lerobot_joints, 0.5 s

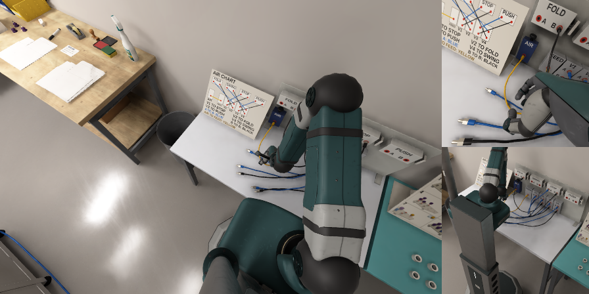R joints -26 59 128 -38 37, 415 211 975, -16 32 -93, 98 -5 -18, 13, tips 17 27 106, 18 67 107, 6 43 74. Torso joints 915. Base. Camera -6 205 1846, 38 22 -90, 50 -86 0
{"j1.pos": -26.2, "j2.pos": 58.9, "j3.pos": 127.8, "j4.pos": -37.9, "j5.pos": 36.5, "grip.pos": 13, "thumb_x.pos": 16.8, "thumb_y.pos": 27.5, "thumb_z.pos": 106.3, "index_x.pos": 17.6, "index_y.pos": 66.9, "index_z.pos": 107.4, "middle_x.pos": 6.2, "middle_y.pos": 43.3, "middle_z.pos": 74.0, "t1.pos": 915.3, "forward.pos": 0.0, "left.pos": 0.0, "turn_left.pos": 0.0}

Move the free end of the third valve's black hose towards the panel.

{"j1.pos": -34.7, "j2.pos": 75.6, "j3.pos": 125.9, "j4.pos": -58.9, "j5.pos": 17.1, "grip.pos": 13, "thumb_x.pos": 16.8, "thumb_y.pos": 26.8, "thumb_z.pos": 106.1, "index_x.pos": 17.7, "index_y.pos": 67.5, "index_z.pos": 107.9, "middle_x.pos": 6.3, "middle_y.pos": 43.5, "middle_z.pos": 73.4, "t1.pos": 915.4, "forward.pos": 0.0, "left.pos": 0.0, "turn_left.pos": 0.0}
